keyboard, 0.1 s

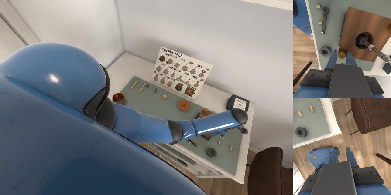R 525 709 -94, 16 97 20, 79 0 -61, 28. L 414 747 236, 0 100 1, 62 0 79, 31. Base. Camera 882, 0 84 54, 100 0 0

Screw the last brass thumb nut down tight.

L> d1 s1 q2 x21
